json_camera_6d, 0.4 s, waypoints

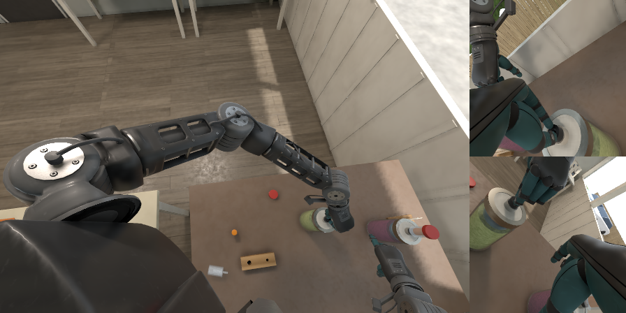R 489 340 622, 34 33 88, 2 -94 35, 72, tips 15 -12 123, 15 106 123, 7 43 74, -10 41 66. L 359 238 675, 16 30 94, -44 -83 34, 0, tips 14 -36 124, 16 -57 124, 6 -45 63, -10 -43 56. Base. Head 52 69. Camera 922, 0 -36 -93
{"right": {"position": [0.489, 0.340, 0.622], "rotation": [-0.940, 0.098, 0.327, 0.023, -0.938, 0.347], "gripper": 0.072, "thumb": [0.015, -0.012, 0.123], "index": [0.015, 0.106, 0.123], "middle": [0.007, 0.043, 0.074], "ring": [-0.010, 0.041, 0.066]}, "left": {"position": [0.359, 0.238, 0.675], "rotation": [-0.883, 0.469, -0.002, -0.442, -0.831, 0.339], "gripper": 0.000, "thumb": [0.014, -0.036, 0.124], "index": [0.016, -0.057, 0.124], "middle": [0.006, -0.045, 0.063], "ring": [-0.010, -0.043, 0.056]}, "base": [0.000, 0.000, 0.000], "head": [0.901, 1.202]}

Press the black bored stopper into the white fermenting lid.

{"right": {"position": [0.487, 0.341, 0.623], "rotation": [-0.940, 0.098, 0.326, 0.023, -0.937, 0.347], "gripper": 0.072, "thumb": [0.016, -0.012, 0.123], "index": [0.015, 0.106, 0.123], "middle": [0.007, 0.043, 0.074], "ring": [-0.010, 0.041, 0.065]}, "left": {"position": [0.353, 0.236, 0.672], "rotation": [-0.886, 0.463, -0.009, -0.440, -0.837, 0.325], "gripper": 0.000, "thumb": [0.017, -0.049, 0.119], "index": [0.019, -0.045, 0.120], "middle": [0.006, -0.045, 0.063], "ring": [-0.010, -0.042, 0.056]}, "base": [0.000, 0.000, 0.000], "head": [0.900, 1.201]}
